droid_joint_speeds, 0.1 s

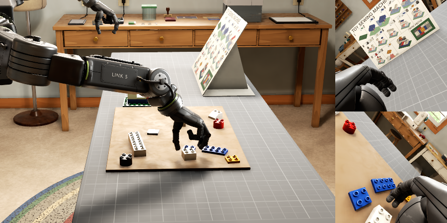R joints 102 81 -118 96 72 -40 30, 522 -468 44, 0 0 -100, 100 -9 0, 47, tips 13 9 105, 20 69 106, 5 68 105, -8 34 56, -18 33 50. L joints 122 81 -110 119 77 -69 41, 483 339 203, 0 0 -100, -100 1 0, 44, tips 13 -11 104, 20 -67 105, 5 -67 105, -9 -34 55, -18 -32 50. Torso joints 641. Base. Camera 75 -1644 565, 30 90 -32, 95 -31 0

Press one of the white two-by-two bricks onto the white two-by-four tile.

[-0.07, -0.02, -0.01, -0.04, -0.03, 0.08, 0.03, 0.52, 0.000, 0.010, 0.000, 0.000, -0.009, 0.000, 0.000, -0.012, 0.000, 0.000, 0.000, 0.000, 0.000, 0.000, 0.000, 0.00, 0.00, 0.00, 0.00, 0.00, 0.00, 0.00, 0.46, 0.000, 0.000, 0.000, 0.000, 0.000, 0.000, 0.000, 0.000, 0.000, 0.000, 0.000, 0.000, 0.000, 0.000, 0.000, 0.000, 0.000, 0.000, 0.00]
